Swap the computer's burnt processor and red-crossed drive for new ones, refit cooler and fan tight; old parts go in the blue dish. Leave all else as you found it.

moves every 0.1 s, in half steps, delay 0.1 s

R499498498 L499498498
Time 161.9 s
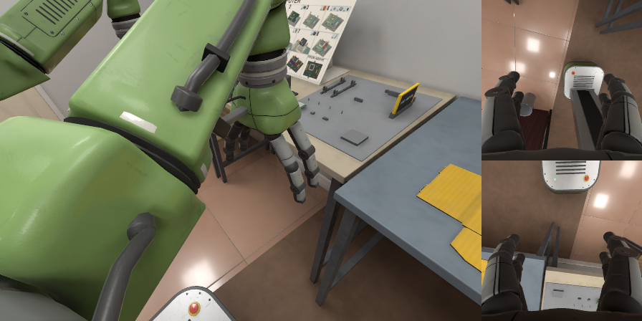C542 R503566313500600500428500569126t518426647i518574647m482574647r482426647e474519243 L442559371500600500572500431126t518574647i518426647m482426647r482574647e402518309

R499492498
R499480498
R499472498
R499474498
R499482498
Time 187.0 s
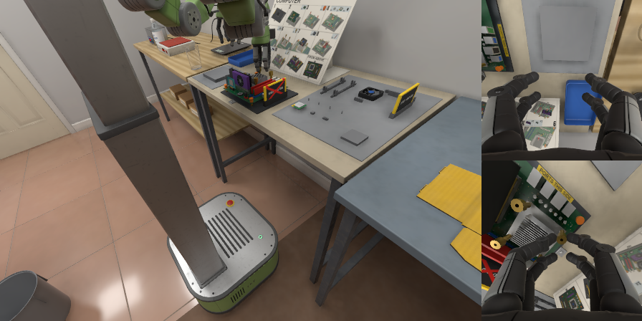C542 R512583479500600499524501597013t519486647i518515647m482514647r482485646e499525403 L478565526500600500443500582072t518544647i518456647m482456647r482544647e446531461

Rt500507497i500490496m500490496r500509496
R500500500500476500500t500508497i500489495m500490496r500509496
R502498508500430500500t500508497i500488495m500492497r500507497
R500498513500394500500t500509497i500487495m500494498r500506498e503478516
R496498515503382501500i500487495r500506498
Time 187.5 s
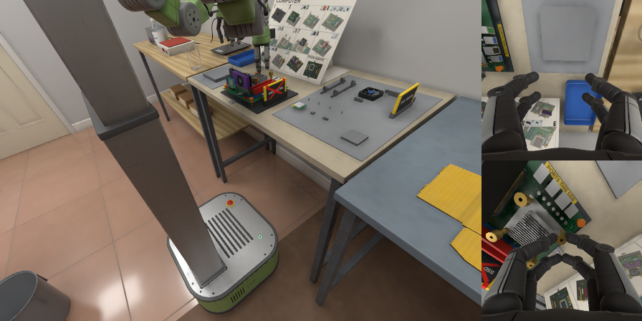C542 R512583480500600500502500600010t519487646i518513646m482506643r482493643e499525404 L478565526500600500443500582072t518544647i518456647m482456647r482544647e446531461

R492498515503380501500t500511496i500485494m500492497r500508497
R488498512500380500500t499513494i500484493m500490495r500510495
R485498509500378500500t499514494i500482492m500489494r500511495
R484498508502378499500
R482498504502378499500
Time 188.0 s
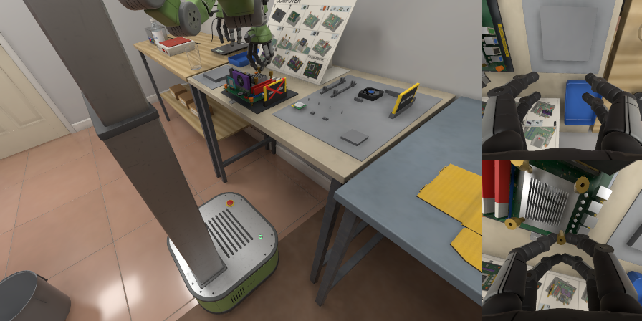C542 R510583484500600499412500547009t519487646i518512646m482505643r482494643e498520408 L478565526500600500443500582072t518544647i518456647m482456647r482544647e446530461

R480496500502380499500
R480496496501380502500
R481498491501380502500
R481498489500378500500
R484498485500378500500
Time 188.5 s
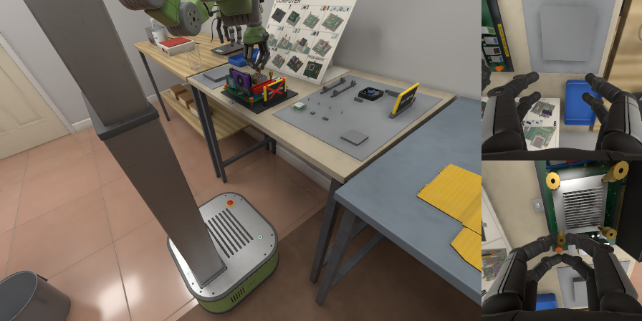C542 R505583484500600500418500442009t519487646i518512646m482505643r482494643e496519407 L478565526500600500443500582072t518544647i518456647m482456647r482544647e446530461

R487498482501380502500
R491498480501380502500
R494498478500378500500
R499498478500380500500
R498498481500402500500t500507497i500490496m500494497r500506497
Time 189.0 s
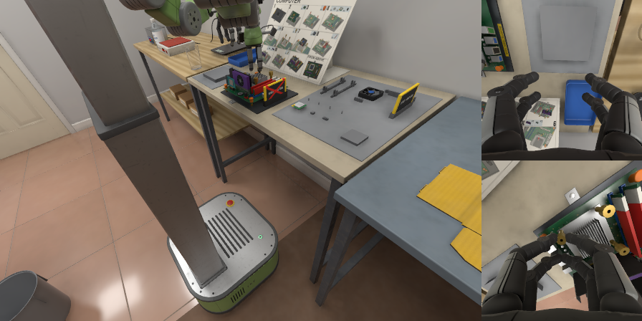C542 R504583480500600500515500401009t519488646i518513646m482505643r482494643e495519403 L478565526500600500443500582072t518544647i518456647m482456647r482544647e446530461

R499498487501448502500t500501500i500499500m500499500r500501500
R496498497501508502500t500499500i500501500m500501500r500499500
R494498505500568500500t500498500i500501500m500501500r500498500
R493500512498608501500t500498500i500501500m500502500r500498500
R496500515498620501500t500498500i500501500m500502500r500498500
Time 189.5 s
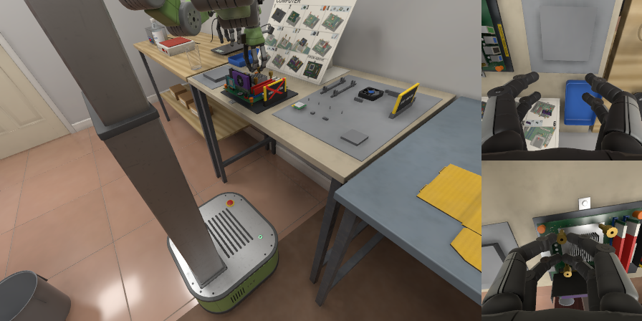C542 R503583479500600500537500407014t519486647i518515647m482507644r482492644e495519402 L478565526500600500443500582072t518544647i518456647m482456647r482544647e446530461

R501498515500622500500t500497500i500502500m500503500r500497500
R505498515500620500500t500498500
R510498513500622500500i500501499m500504500r500497500
R513496509500622500500m500506502r500495502
R514498507500622500500t500499500i500501500m500507502r500495502
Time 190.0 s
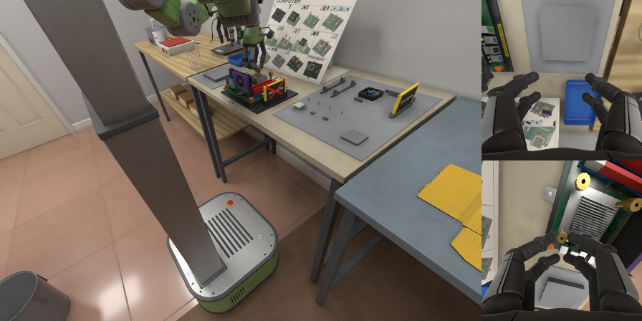C542 R504583483500600500434499425019t519483647i518517647m482510644r482488644e496519407 L478565526500600500443500582072t518544647i518456647m482456647r482544647e446530461

R517498503500620500500r500495502
R517498499500620500500m500503501
R518498496499622498500m500502501r500498501
R516498492499620498500
R516498488500620500500
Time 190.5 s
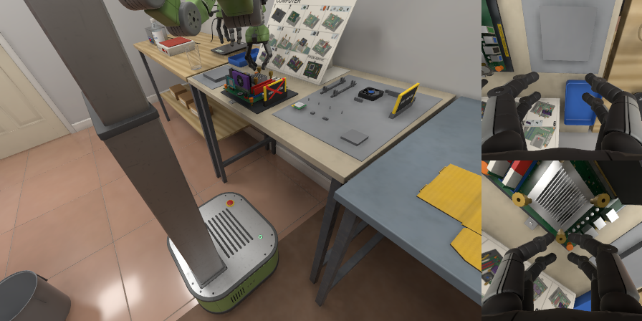C542 R508583485500600500403500525020t519482647i518518646m482517646r482483646e498520408 L478565526500600500443500582072t518544647i518456647m482456647r482544647e446530461

R512498483500620500500m500501500
R509498482500622500500
R506500480500620500500t500501500i500498500m500498500r500502500
R503500479500620500500t500506498i500492497m500491497r500508497
R500498482500598500500t500504500i500496500m500496500r500504500
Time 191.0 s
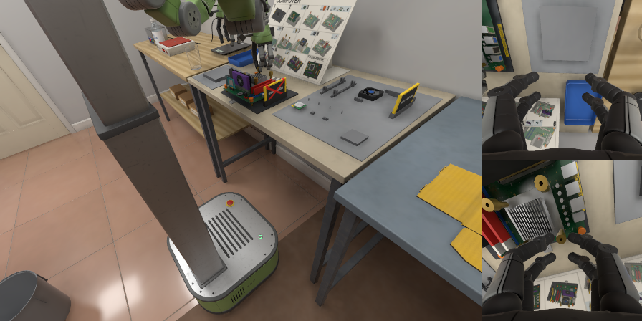C542 R512583481499600500479500598020t519482647i518518646m482518646r482482647e499524405 L478565526500600500443500582072t518544647i518456647m482456647r482544647e446530461

R499498489500552500500t500504501i500497501m500497501r500503501
R500500496t500499500i500501500m500502501r500498501
Rt500503498i500493497m500495498r500505498
Rt500508496i500487494m500489495r500511495
Rt500511495i500484493m500485493r500515493
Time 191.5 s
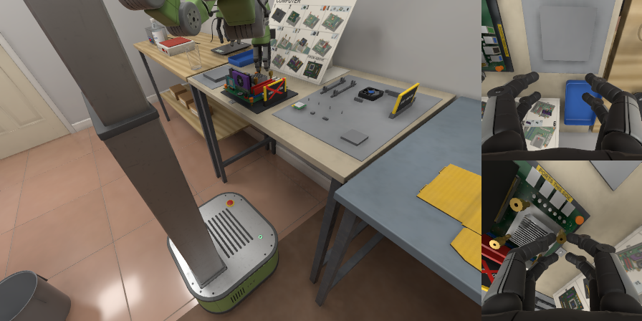C542 R512583479499600500524500597013t519485646i518514646m482513646r482487646e499526403 L478565526500600500443500582072t518544647i518456647m482456647r482544647e446530461

hold
R500498500500478500500t499512496i500484494m500490496r500509496
R502496508500430500500i500484493r500509496
R500496513502394499500t500509497i500486495m500494498r500506498
R496498515502380499500t500510495i500484493m500492496r500508496
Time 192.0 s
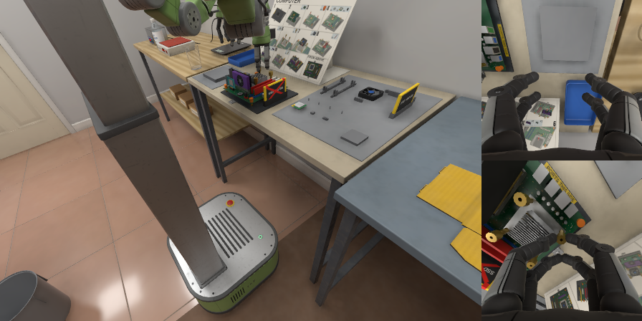C542 R512583480499600500502500600010t519487646i518513645m482505643r482494643e499525404 L478565526500600500443500582072t518544647i518456647m482456647r482544647e446530461

R492498515500380500500t500512495i500482492m500490495r500511495
R489498514500378500500
R486496509502378499500
R483496506502380499500
R481498502500380500500
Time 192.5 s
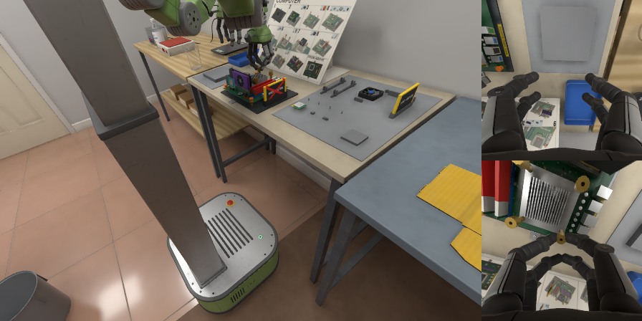C542 R510583484500600500412500547010t519487646i518513645m482505643r482494643e498521408 L478565526500600500443500582072t518544647i518456647m482456647r482544647e446530461

R482498500500378500500
R482498495501378502500
R482498491501380502500
R483498488500380500500
R486498484502378499500
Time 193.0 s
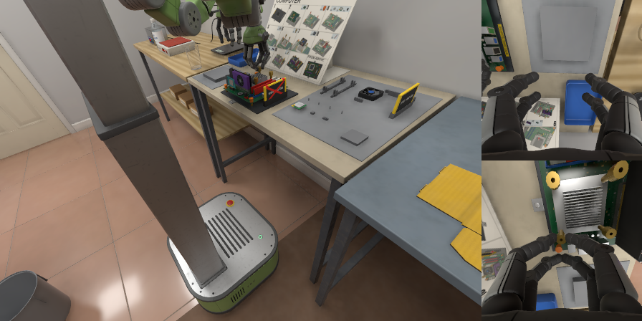C542 R505583484500600500418500442010t519487646i518512645m482505643r482494643e496520407 L478565526500600500443500582072t518544647i518456647m482456647r482544647e446530461

R489498481500378500500
R492498479500378500500
R497498479500380500500
R501498479501380502500
R504498480500378500500
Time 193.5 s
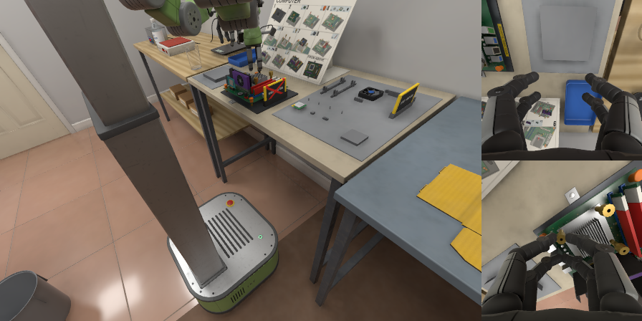C542 R503583480501600500515500401010t519487646i518513646m482505643r482494643e495520403 L478565526500600500443500582072t518544647i518456647m482456647r482544647e446530461

R507498481500378500500
R510498484500380500500
R514498487498380501500
R511498490498402501500t500507497i500490496m500494497r500506497
R506498495500448500500t500501500i500499500m500499500r500501500
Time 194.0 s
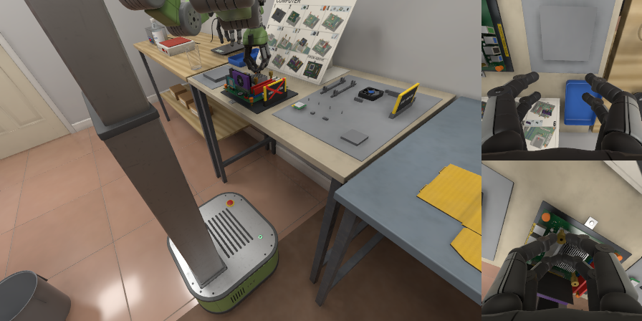C542 R506583476500600500595500469010t519487646i518513646m482505643r482494643e496519399 L478565526500600500443500582072t518544647i518456647m482456647r482544647e446530461

R498498496500508500500t500499500i500501500m500501500r500499500
R490498498500568500500t500498500i500501500m500501500r500499500
R486500502500606500500t500498500i500501500m500502500r500498500
R484500508500620500500t500498500i500502500m500503500r500497500
R485498511500620500500t500498500m500503500r500497500
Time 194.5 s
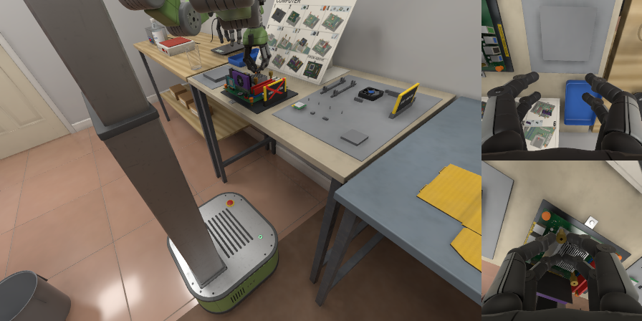C542 R505583477500600500587500450015t519485646i518515646m482508644r482492644e496519400 L478565526500600500443500582072t518544647i518456647m482456647r482544647e446530461

R490498511500622500500i500502500m500507502r500494502
R493498514502620499500
R499498516500620500500t499499500m500505502r500495502
R502498514500622500500i500501500m500504501r500496501
R507498514500622500500
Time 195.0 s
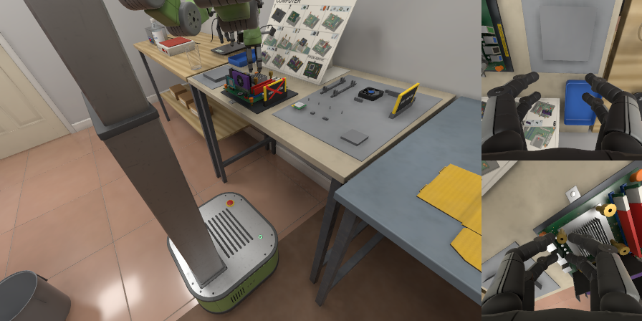C542 R503583481500600500495500400019t519482646i518517646m482515646r482485646e495521404 L478565526500600500443500582072t518544647i518456647m482456647r482544647e446530461

R509498514500622500500r500498500
R511498510500620500500m500502500
R514498507500620500500r500499500
R517498503500620500500
R518498500500622500500
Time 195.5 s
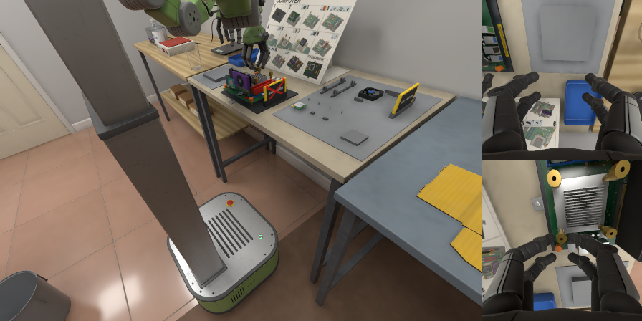C542 R506583484500600500408500460020t518482646i518518646m482518646r482482646e497521407 L478565526500600500443500582072t518544647i518456647m482456647r482544647e446530461

R517500494499622498500
R516496492499620498500
R516498488500620500500
R513498485502622499500
R509500481500622500500
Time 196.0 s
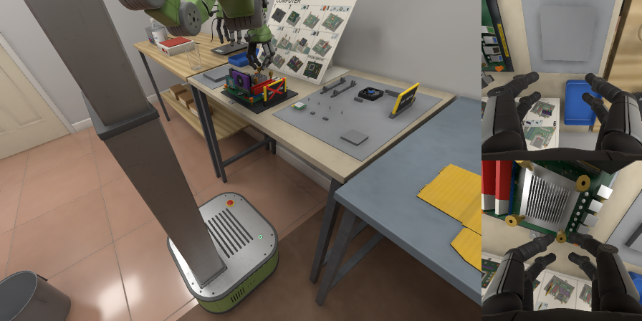C542 R510583484500600500423500564020t518482646i518518646m482519646r482482646e498522407 L478565526500600500443500582072t518544647i518456647m482456647r482544647e446530461

R506498480500620500500
R503498479500620500500t500504499i500494499m500495499r500504499
R500500482500598500500t500501500i500499500m500500501r500500501
R499500489500552500500t500504501i500496501m500497501r500503501
Rt500503501i500501501m500497501r500503501
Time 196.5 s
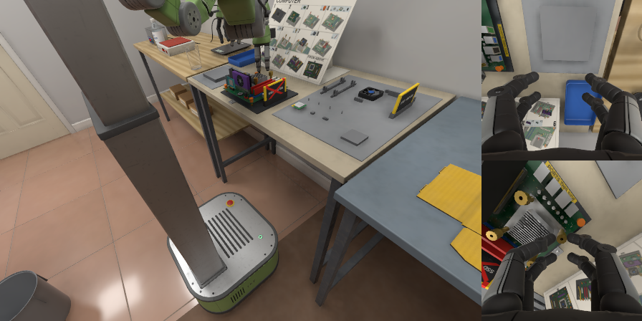C542 R512583479500600500517500599016t518484646i518516646m482516646r482484646e499526403 L478565526500600500443500582072t518544647i518456647m482456647r482544647e446530461

Rt500504500i500501500m500495500r500505500
Rt500503498i500494498m500495498r500504498
Rt500508496i500486495m500490495r500510495
Rt500512495i500481493m500486493r500514493
R501498502500478500500t500512495i500483493
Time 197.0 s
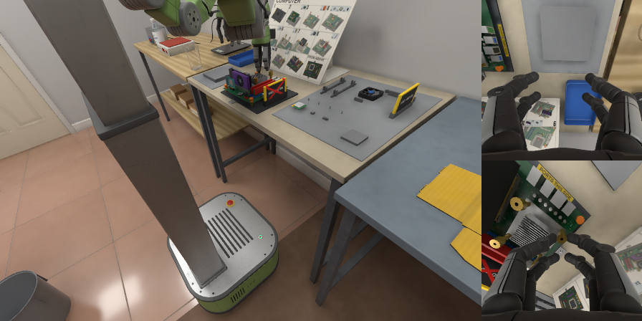C542 R512583479500600500523500597012t518486646i518514646m482510645r482490645e499526403 L478565526500600500443500582072t518544647i518456647m482456647r482544647e446530461

R500496509500432500500t500513494i500482492m500491496r500509496
R501496515500394500500t500514494i500481492m500490496r500510496
R497496517502380499500
R492496515502380499500m500490495
R488496512500378500500r500510495
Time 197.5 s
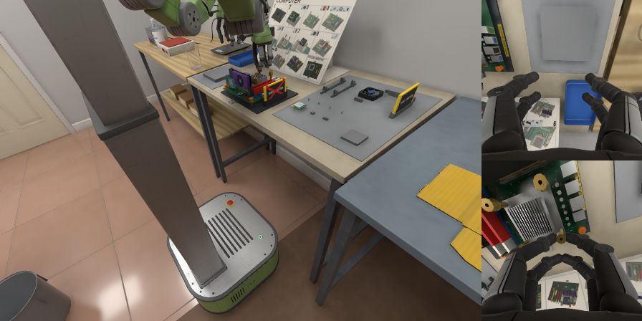C542 R512583482500600500459500591011t518487646i518513646m482506643r482494643e499524406 L478565526500600500443500582072t518544647i518456647m482456647r482544647e446530461

R485496509500378500500
R483498506501380502500
R480498500501380502500
R480496496500380500500
R481498493500378500500
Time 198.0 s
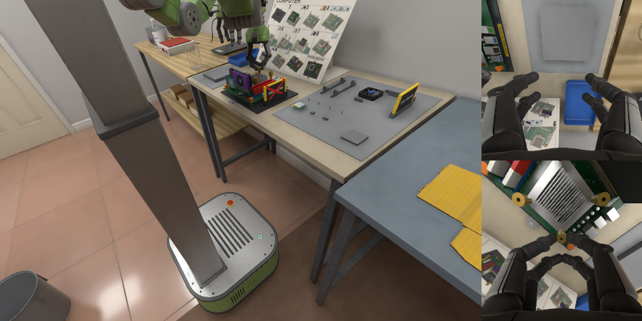C542 R508583485500600500400500505010t519487646i518513646m482506643r482494643e497521408 L478565526500600500443500582072t518544647i518456647m482456647r482544647e446530461

R482498491500378500500
R484496485500380500500
R490496483500380500500
R493498481500378500500
R495498480500378500500
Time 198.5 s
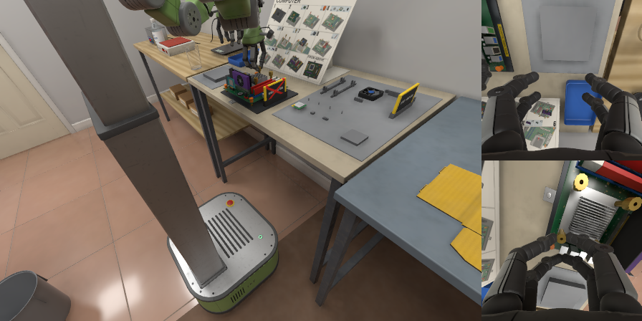C542 R504583483500600500451500413010t519487646i518513647m482506643r482494643e495521406 L478565526500600500443500582072t518544647i518456647m482456647r482544647e446530461

R499498478500380500500i500480490
R504498480500380500500
R509498481500378500500
R512496483500378500500
R514498487500378500500
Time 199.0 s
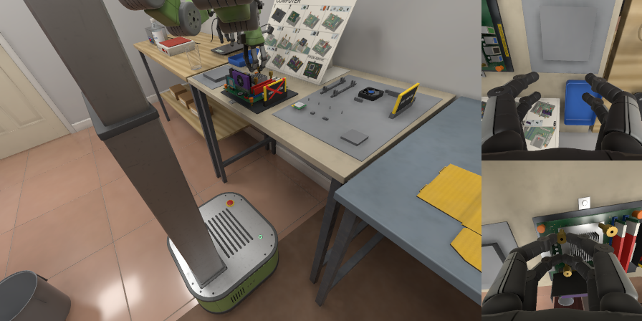C542 R504583478500600500556500417010t519487646i518513646m482506643r482494643e495521401 L478565526500600500443500582072t518544647i518456647m482456647r482544647e446530461

R515498491500378500500
R514496493500402500500t500507497i500489495m500494497r500506497
R507498497500448500500t500501500i500499500m500499500r500501500
R497498499500508500500t500499500i500501500m500501500r500499500
R489498501500568500500t500499500i500501500m500501500r500498500
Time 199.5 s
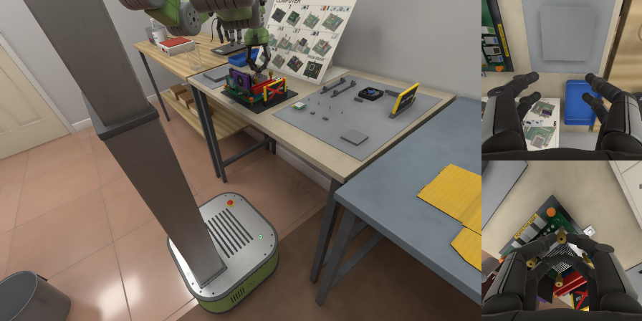C542 R507583476500600500600500491011t519486647i518514646m482506643r482494643e496519400 L478565526500600500443500582072t518544647i518456647m482456647r482544647e446530461

R486498502502606499500t500498500i500501500m500502500r500498500
R485500505502620499500t500498500i500502500m500502500r500498500
R485498509500620500500t500497500i500503500m500503500r500497500
R488498512500620500500m500505501r500495501
R493498514500622500500m500507502r500493502
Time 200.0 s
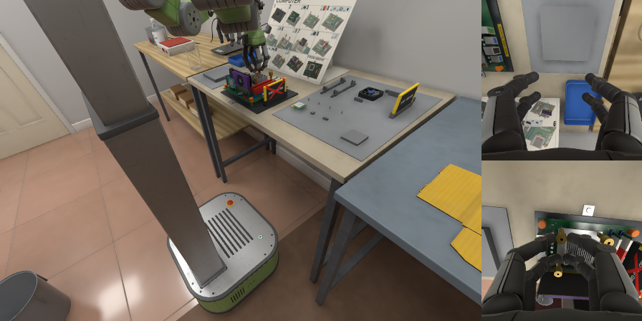C542 R504583478500600500558500418018t519483647i518517647m482509644r482491644e495521401 L478565526500600500443500582072t518544647i518456647m482456647r482544647e446530461

R499500516500622500500m500506502r500494502
R501498517500622500500m500505502r500495502
R504498514502620499500
R510498511502620499500m500502501r500498501
R513498509500622500500
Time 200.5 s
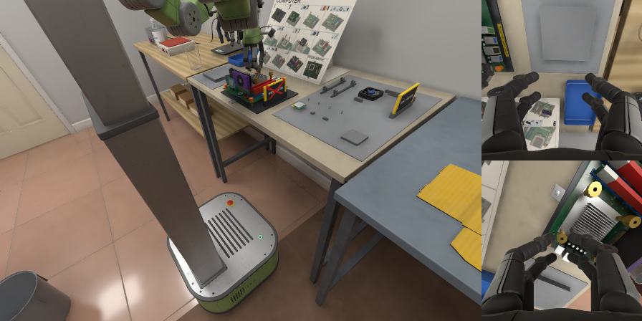C542 R504583483500600500453500412020t519482647i518518647m482517646r482483646e495521406 L478565526500600500443500582072t518544647i518456647m482456647r482544647e446530461

R515496508500622500500
R515498504500620500500
R517498499502620499500
R518498496502620499500
R518498491500620500500
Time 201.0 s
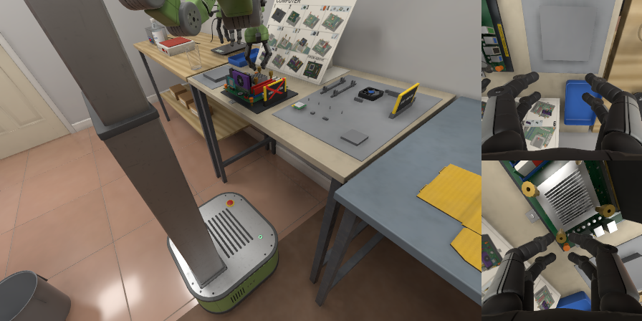C542 R508583485500600500400500503020t519482647i518518647m482518647r482482647e497521408 L478565526500600500443500582072t518544647i518456647m482456647r482544647e446530461

R516498488500622500500
R513498485500622500500
R509500481500620500500
R507498481500620500500t500502499i500497499m500497499r500503499
R501500479500620500500t500506498i500491497m500491497r500509497
